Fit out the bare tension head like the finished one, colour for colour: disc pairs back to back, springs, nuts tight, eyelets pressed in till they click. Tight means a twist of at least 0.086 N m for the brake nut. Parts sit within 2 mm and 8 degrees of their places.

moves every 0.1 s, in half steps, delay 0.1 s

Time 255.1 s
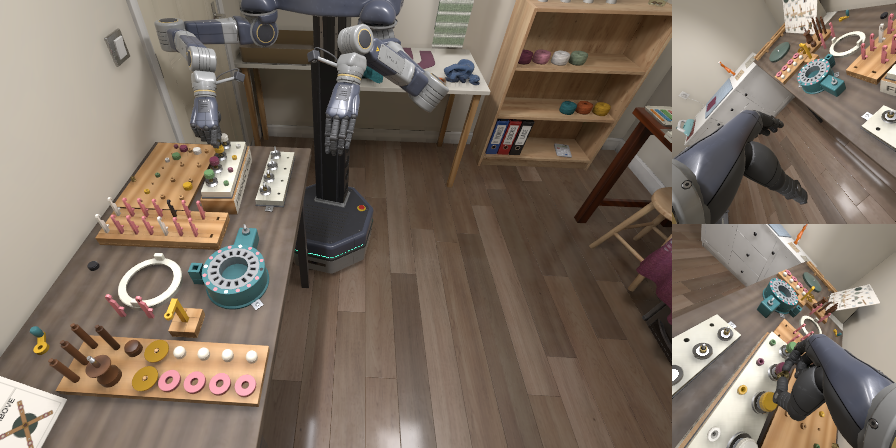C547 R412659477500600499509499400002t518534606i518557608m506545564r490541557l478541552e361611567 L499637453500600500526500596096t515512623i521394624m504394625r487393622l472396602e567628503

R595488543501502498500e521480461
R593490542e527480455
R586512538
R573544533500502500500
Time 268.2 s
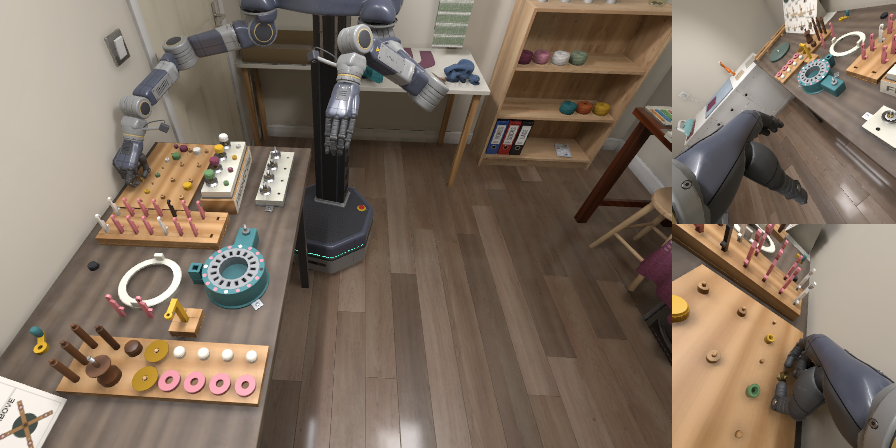C547 R338695475498600500478500403013t517527606i517567608m507543574r490540566l478539559e360630576 L499637453500600500526500596096t515512623i521394624m504394625r487393622l472396602e567628503

R502498501497500496500
hold
hold
hold
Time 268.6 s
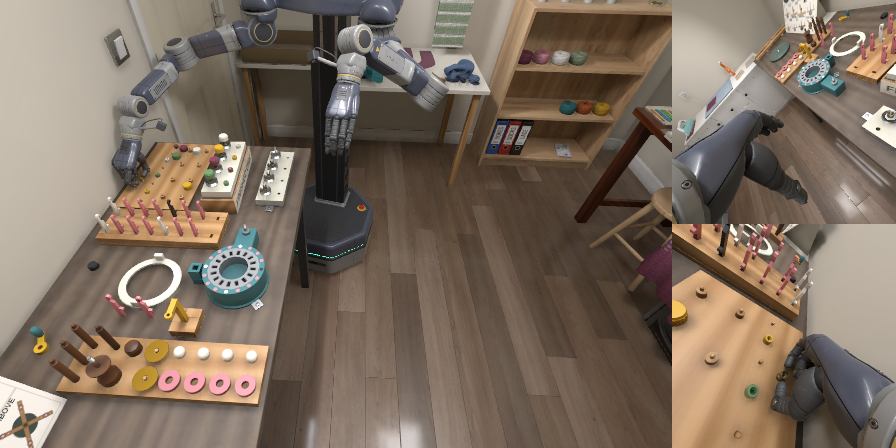C547 R338695475500600499478499403013t517527606i517567608m507543574r490540566l478539559e360631577 L499637453500600500526500596096t515512623i521394624m504394625r487393622l472396602e567628504

hold
R504498502
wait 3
R505498503
R507498504
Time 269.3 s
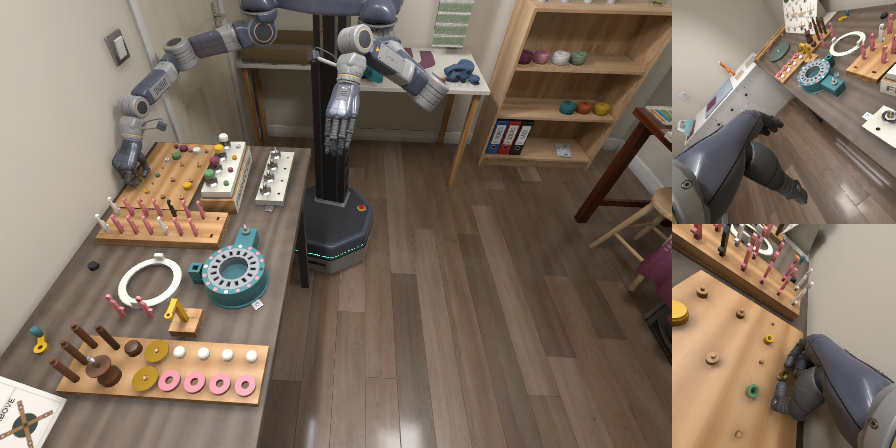C547 R339695475500600499478499403013t517527606i517567608m507543574r490540566l478539559e360631577 L499637453500600500526500596096t515512623i521394624m504394625r487393622l472396602e567628504

hold
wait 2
Rt500505500i500495500
hold
Ri500495500
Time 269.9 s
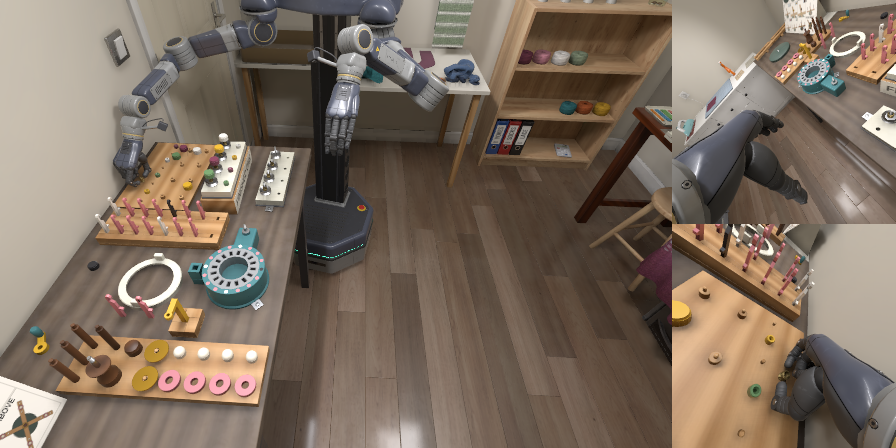C547 R339695476500600499478499403011t517528606i517566608m507543574r490540566l478539559e360631577 L499637453500600500526500596096t515512623i521394624m504394625r487393622l472396602e567628504

Ri500495500
Rt500501500i500495500
Rt501502501i501495500
Rt500503501i501495500
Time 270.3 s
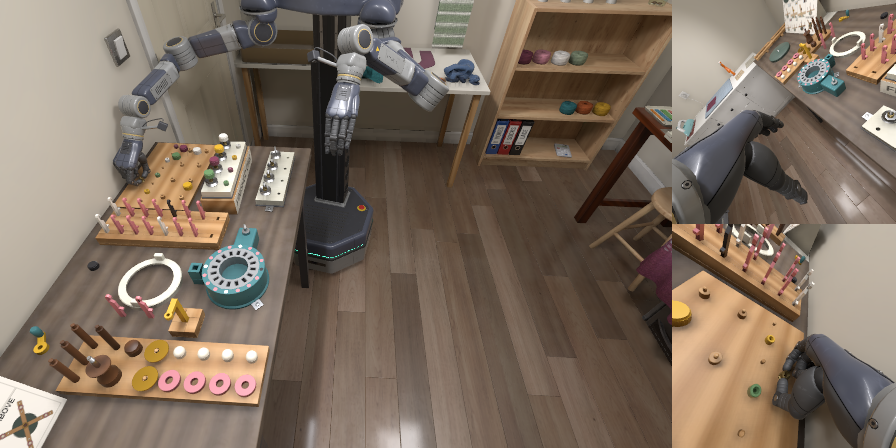C547 R339695476500600499478499403004t517532606i518559608m507543574r490540566l478539559e360631577 L499637453500600500526500596096t515512623i521394624m504394625r487393622l472396602e567628504

Rt500500499i500499499
Rt500502498i500497498m500500499r500501498l501500499
Rt501503497i501497497m500500497r500500497l501500497
R502494501t501504498i501496498r500500497
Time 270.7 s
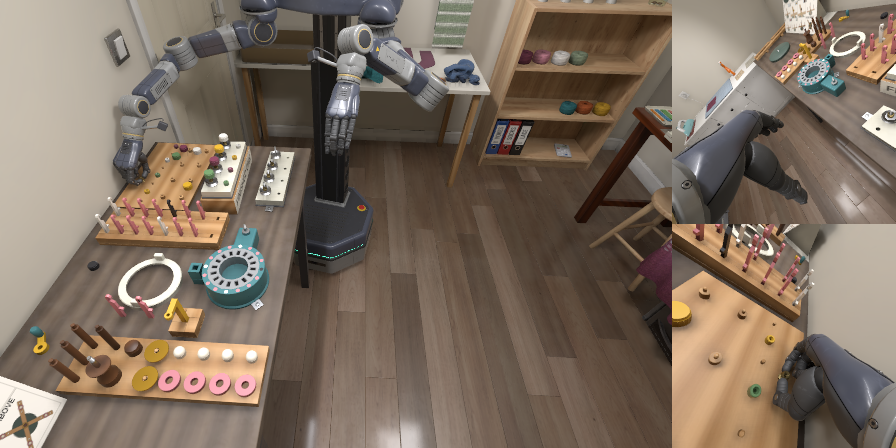C547 R339695476500600499478499403003t517532606i518557608m507543573r490540566l479539559e360631577 L499637453500600500526500596096t515512623i521394624m504394625r487393622l472396602e567628504

R502486501m500500497r500500497l501500497
R504472502m500500497r500500497
R504456505m500500497r500500497l500500498
R517438507i501495498m500500497r500500497l500500498
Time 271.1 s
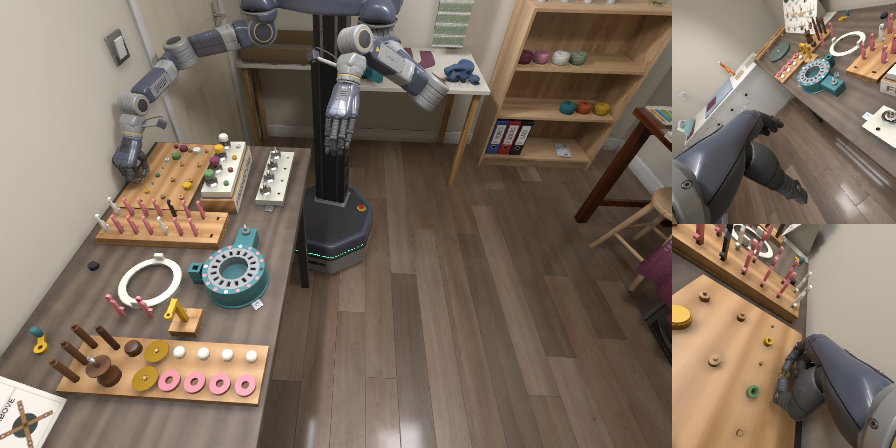C547 R339693475500600499478499403001t518534606i519557608m507543569r490540562l479539556e359630577 L499637453500600500526500596096t515512623i521394624m504394625r487393622l472396602e567628504

R536422513e488450514
R558424518502502501500m500501498r500501498l500501499
R580442526
R594460529
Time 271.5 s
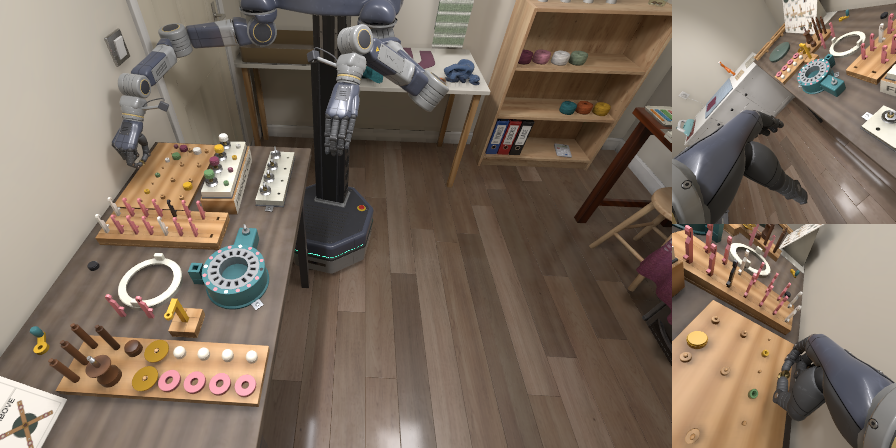C547 R346678478500600500477500403001t518534606i519557608m507544566r490540559l479540553e357620582 L499637453500600500526500596096t515512623i521394624m504394625r487393622l472396602e567628503

R596468530t499503499m500500499r500501499l500501499e497468519
R597472531501502498500e499466511
R599472532e501468503
R599474532e502474496
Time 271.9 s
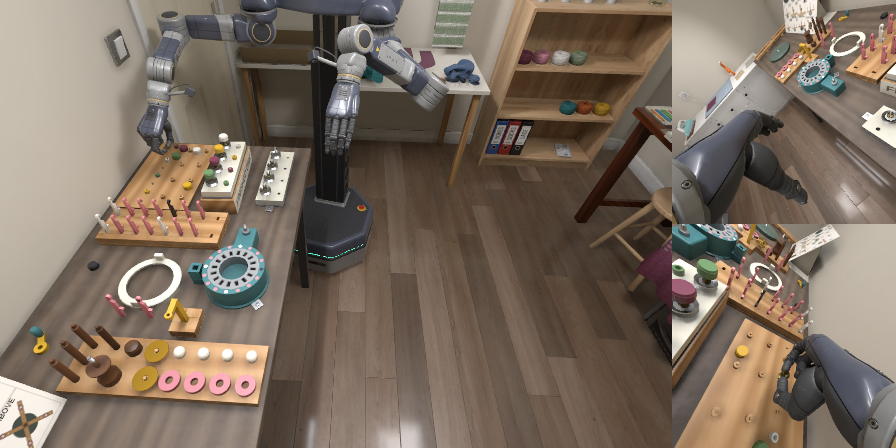C547 R367670484499600500476500403002t517534606i519557608m507544565r490541558l478541552e356612587 L499637453500600500526500596096t515512623i521394624m504394625r487393622l472396602e567628504

R598472529e502474492
R598472529499502497500e505474482
R597472531e507478474
R597472531e508478468
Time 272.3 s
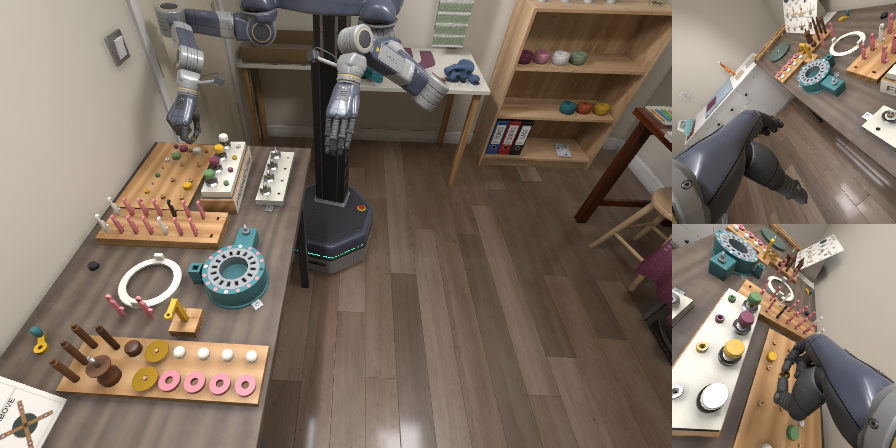C547 R386665490500600500476500403001t517534606i519557608m507544565r490541557l478541552e356606586 L499637453500600500526500596096t515512623i521394624m504394625r487393622l472396602e567628503

R598474529e512478457
R600474530502502501500e510502444
R599474532e516508433
R597474531e524486431
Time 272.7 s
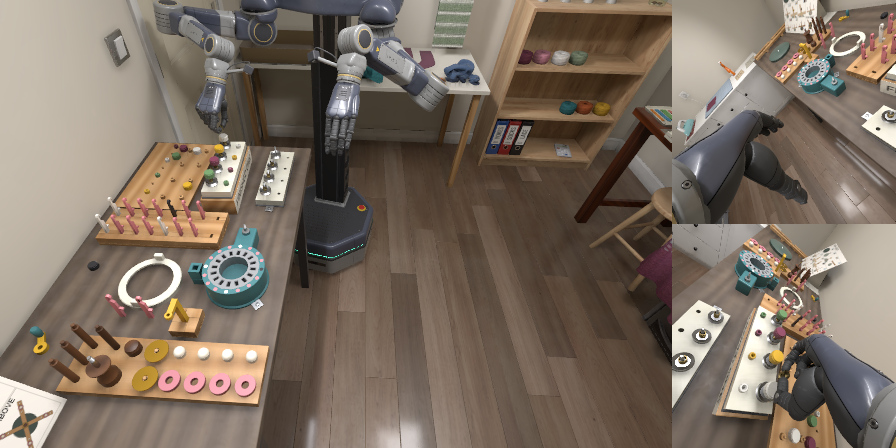C547 R410658497500600500474500403001t517534606i519557608m507544565r490541557l478541552e359603577 L499637453500600500526500596096t515512623i521394624m504394625r487393622l472396602e567628503

R597472531
R597478531
R597494531501502498500
R584524526e553494420
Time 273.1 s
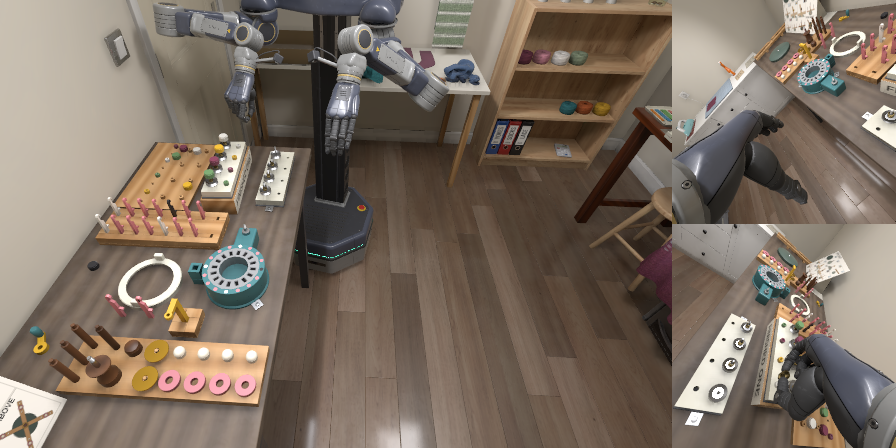C547 R432653504500600500474500403001t517534606i519557608m507544565r490541557l478541552e366599561 L499637453500600500526500596096t515512623i521394624m504394625r487393622l472396602e567628503

R557562517e544516437
R530588512e529540456
R511596506500502500500t501503499r500501500e514548471
R501584503e508544482
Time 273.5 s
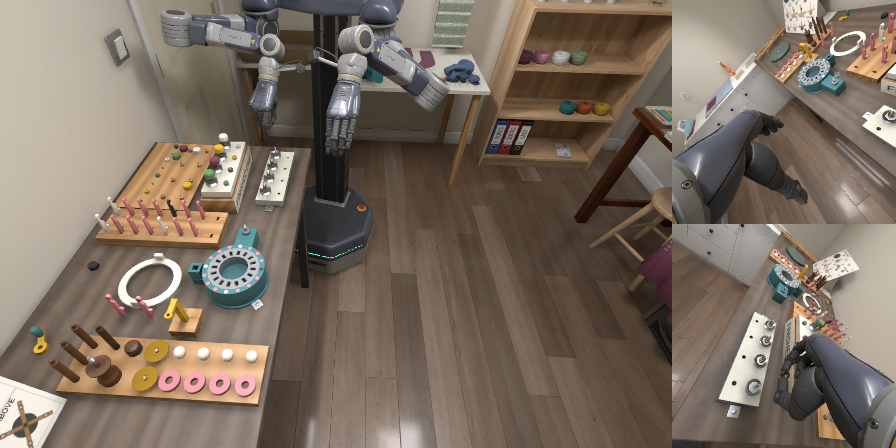C547 R445665507500600500473500404001t517534606i519557608m507544565r490541557l478541552e375602546 L499637453500600500526500596096t515512623i521394624m504394625r487393622l472396602e567628504

R498566504e503536490
R501542503
R501518503
hold
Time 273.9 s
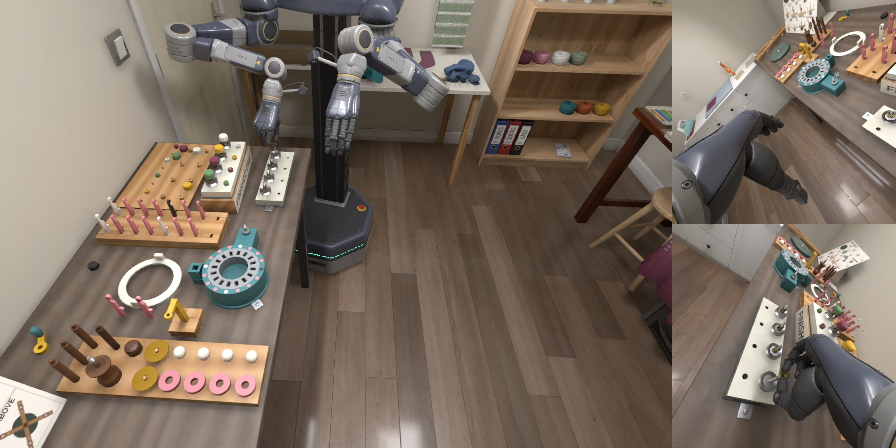C547 R445680508500600500472500404002t518534606i519557608m507544565r490542558l478541552e377610543 L499637453500600500526500596096t515512623i521394624m504394625r487393622l472396602e567628504

R499500502
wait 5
R499498502
hold
hold
R499506502
R499512502
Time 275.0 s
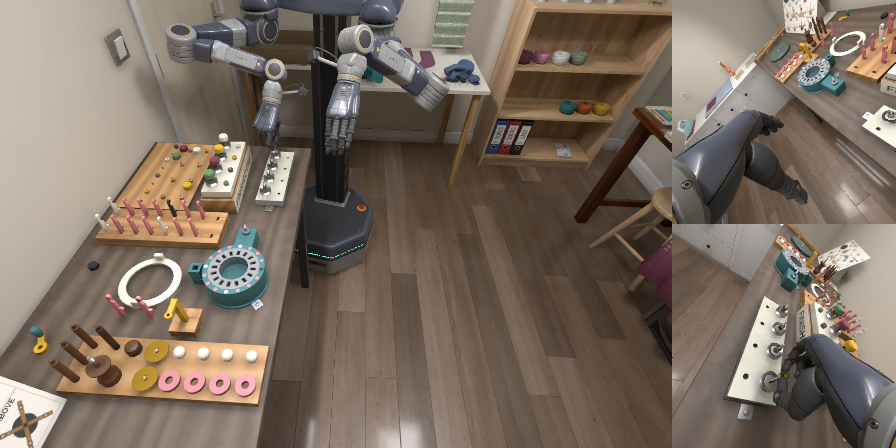C547 R445681508500600500472500404002t518534606i519557608m507544565r490542558l478541552e377611543 L499637453500600500526500596096t515512623i521394624m504394625r487393622l472396602e567628504

R500524504
R500534504
R501532503
R500522500
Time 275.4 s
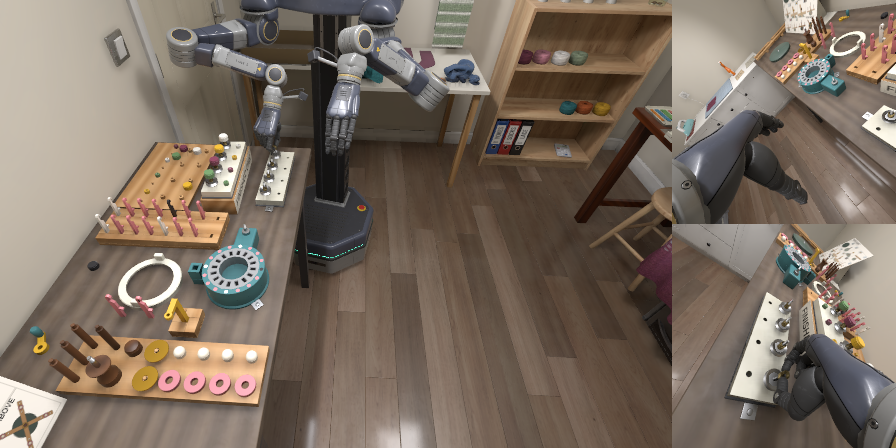C547 R445686508500600500472500404002t518534606i519557608m507544565r490542558l478541552e377614543 L499637453500600500526500596096t515512623i521394624m504394625r487393622l472396602e567628504

R499512502
hold
hold
hold
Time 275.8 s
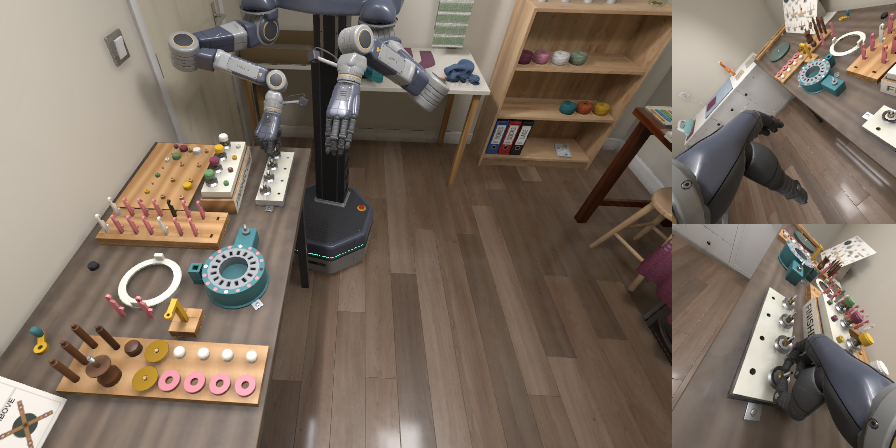C547 R445689508500600500472500404002t518534606i519557608m507544565r490542558l478541552e377616543 L499637453500600500526500596096t515512623i521394624m504394625r487393622l472396602e567628504

Rt500502499i500498499
Rt499500500i500499500
Rt500498500i500501500
Rt500497500i500503500
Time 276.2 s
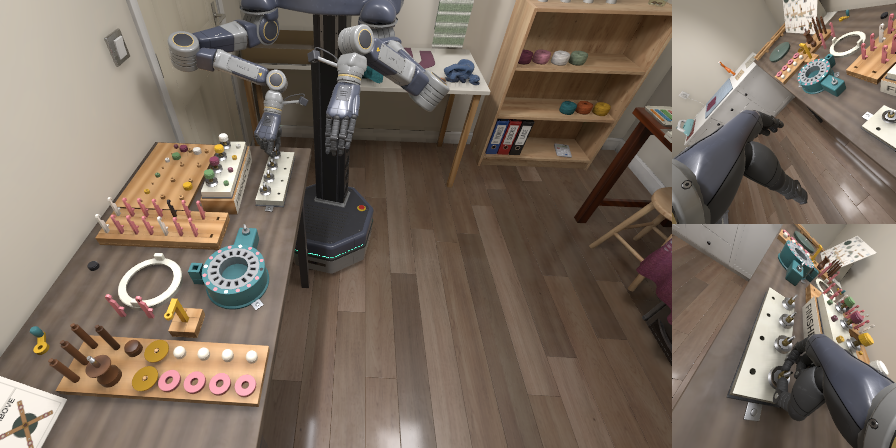C547 R445689508500600500472500404002t518533607i519557609m507544565r490542558l478541552e377616543 L499637453500600500526500596096t515512623i521394624m504394625r487393622l472396602e567628504

Rt500496501i500504499
Rt500493500i499509499m500500502r500500502l500500502
Rt500495500i499509499m500499506r500500503l500500503
R501498503i499506500m500500506r500500504l500499503
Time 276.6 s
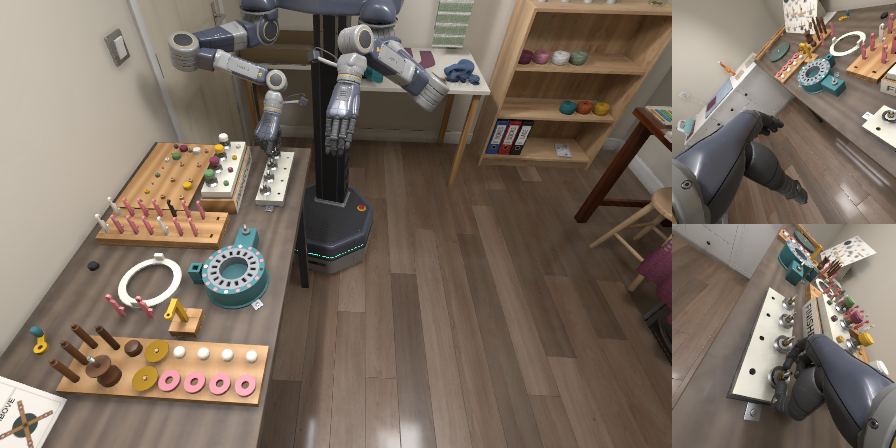C547 R445689508500600500472500404012t518527607i518565608m507544566r490542559l478541553e377616543 L499637453500600500526500596096t515512623i521394624m504394625r487393622l472396602e567628504

Ri499502500m499500506r499500503l500500503
Rl501498503
Rr500500502l501499503
Rm500500501r500500502l501499503
R499492502e500492500
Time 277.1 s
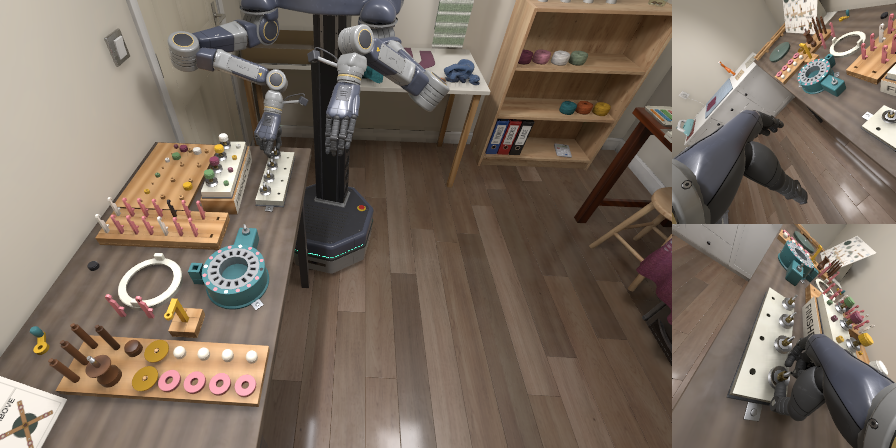C547 R445689508500600500472500404015t518526607i517568608m506544573r490542563l479539558e377616543 L499637453500600500526500596096t515512623i521394624m504394625r487393622l472396602e567628504

R499480502r500499501e497484501
R501466503m500500501r500499501e495476504
R501454503e494474506
R501450503r500499501e494470506
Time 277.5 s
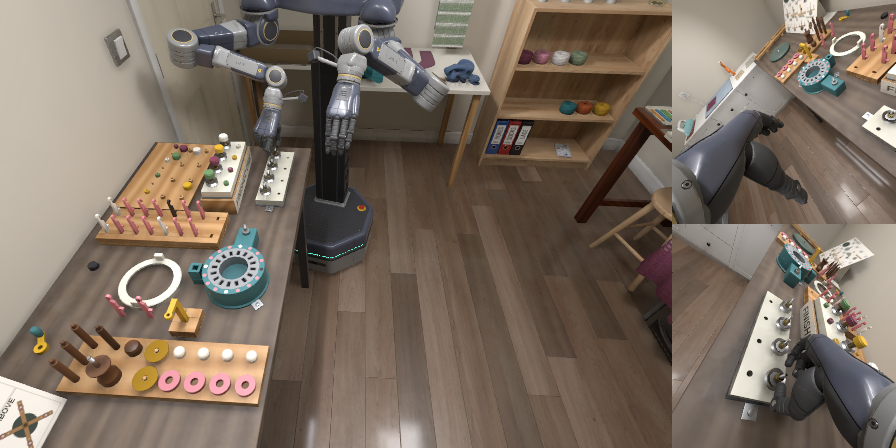C547 R445685508500600500472500404015t518526607i517568608m506543574r490541565l479539560e377613543 L499637453500600500526500596096t515512623i521394624m504394625r487393622l472396602e567628504

R499452502
R499464502
R501484503
hold
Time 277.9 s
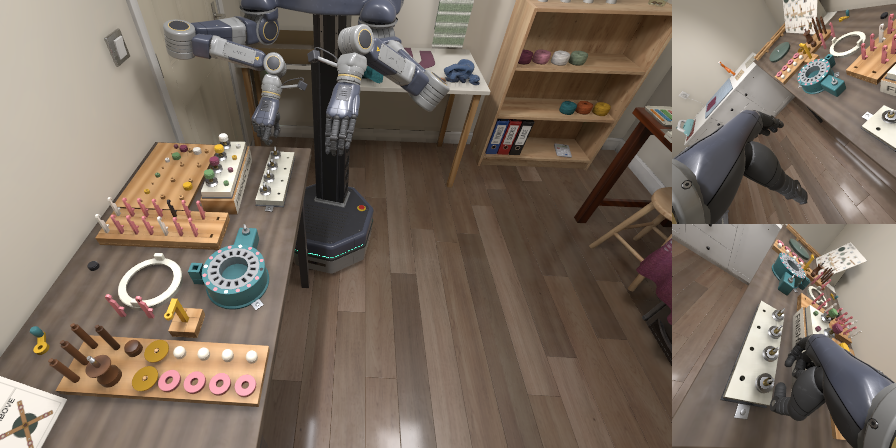C547 R445675508500600500472500404015t518526607i517568608m506543574r490540566l479539560e376608544 L499637453500600500526500596096t515512623i521394624m504394625r487393622l472396602e567628504

hold
hold
Rt500500501i500501502
Rt500494508i498508510
Rt500481516i497522516
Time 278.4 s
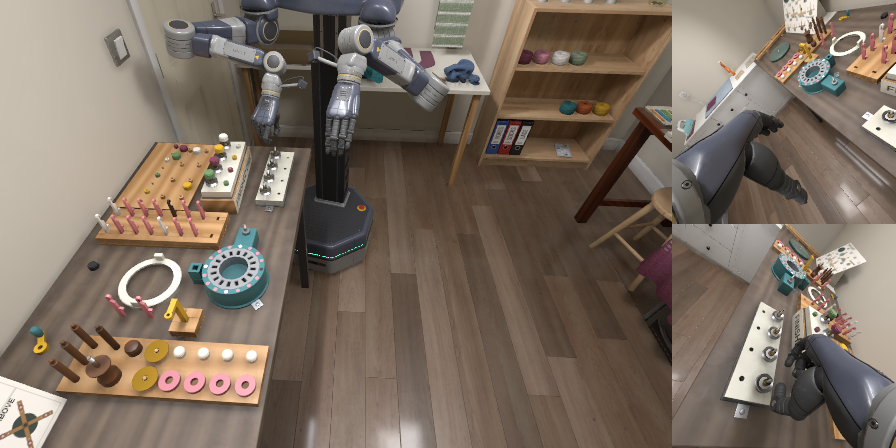C547 R445675508500600500472500404016t518525608i517569610m506543574r490540566l479539560e376608544 L499637453500600500526500596096t515512623i521394624m504394625r487393622l472396602e567628504

Rt499470515i498529513
Rt498470507i500523505
Rt498482501i501512500
Rt499492499i501506499
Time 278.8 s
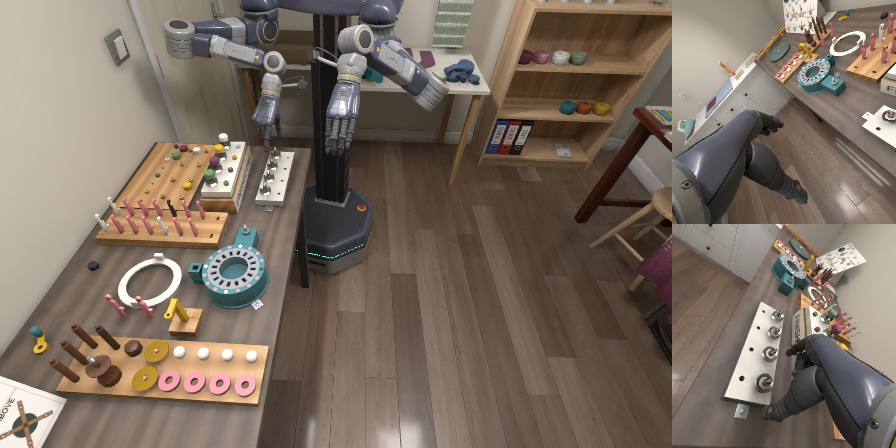C547 R445675508500600500472500404065t516492624i515601625m506543574r490540566l479539560e376608544 L499637453500600500526500596096t515512623i521394624m504394625r487393622l472396602e567628504

Rt499497499
hold
R499488502t500509501i500492501
R499470502t500512501i500489501
R496448503498504499500t500515501i500488501e497470510
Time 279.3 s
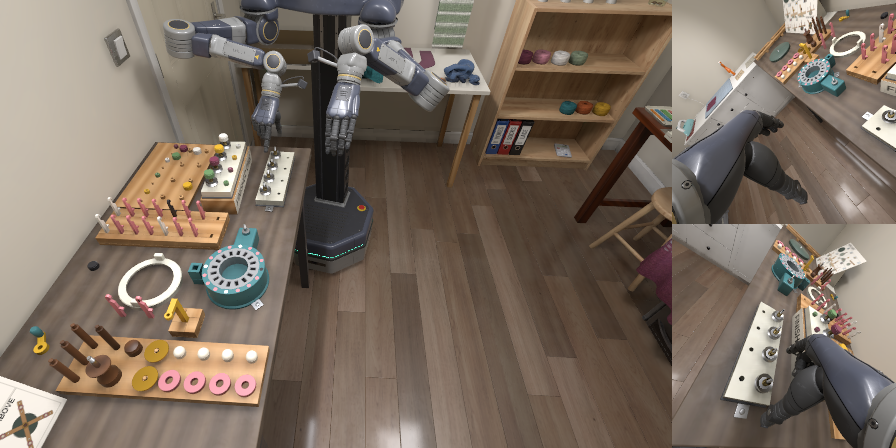C547 R445674508500600500472500404068t515490624i515603625m506543574r490540566l479539560e376607544 L499637453500600500526500596096t515512623i521394624m504394625r487393622l472396602e567628504

R492426502500510500500t500513500i500492499e498456512
R471422502500520500500t500513500i500491499
R443436503500528500500t500513500i500489500
R418462503500534500500t500510500i500488500
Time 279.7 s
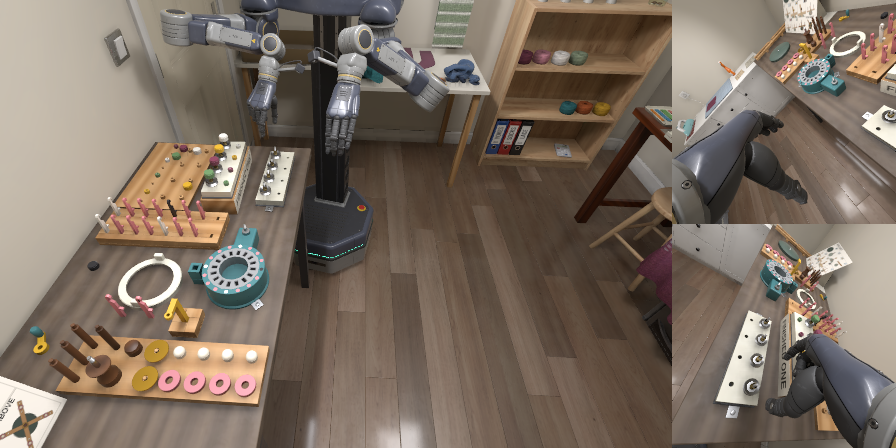C547 R442660508500600500464500407042t515508624i515588625m506543574r490540566l479539560e375599548 L499637453500600500526500596096t515512623i521394624m504394625r487393622l472396602e567628503

R404490504500534500500t500503500i500495500
R400506504500534500500t500502500i500495500
R402512503500536500500t500497500i499500500
R402512503500536500500t500507499i500490499m500500499r500500499l500500499
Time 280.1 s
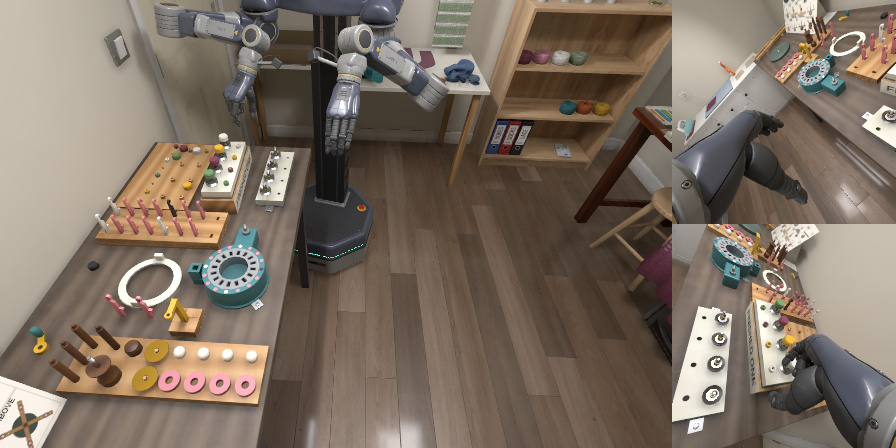C547 R422656508500600500442500419029t515516624i515578625m506543574r490540566l479539560e366599561 L499637453500600500526500596096t515512623i521394624m504394625r487393622l472396602e567628503

R402512503499534502500t500502500i500498500m501500500r500500501l500500499
R402512503499534502500t500509499i501492499m500500499r500500499e480506553
R402512503500536500500t500499500i500503500m500500501r500500501l500500501e485500549
R402512503500536500500e489504542
